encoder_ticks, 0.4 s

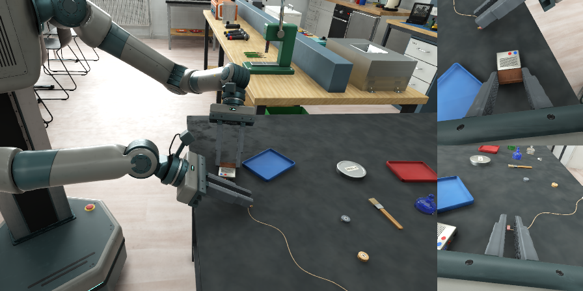R joints 58 -15 -69 54 -149 29 19, 746 373 29, 55 71 -44, 79 -61 0, 15. L joints 13 51 4 101 -102 78 -35, 607 443 19, 47 -47 -74, -70 -72 1, 45. Torso joints 664. Camera 1070 -23 498, -62 57 -54, 65 76 5
2707,1878,1262,2658,354,2382,2263,15,2196,2627,2088,3196,889,2938,1651,45,664

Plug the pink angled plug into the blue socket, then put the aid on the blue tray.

2693,1865,1270,2632,319,2368,2277,15,2195,2627,2088,3196,889,2938,1651,35,664
